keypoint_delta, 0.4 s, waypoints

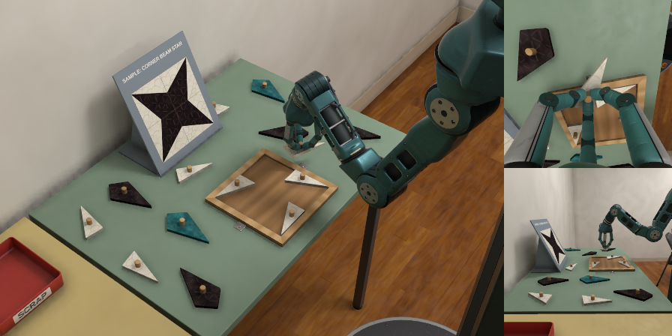R 122 1209 1342, 0 100 1, 17 1 -99, 8, tips 0 -12 151, 11 6 152, -10 6 152. Base. Camera 1290, 0 69 72, 100 0 0

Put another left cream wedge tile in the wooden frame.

R505506400498500488506500507t500509495i487492492m511493493
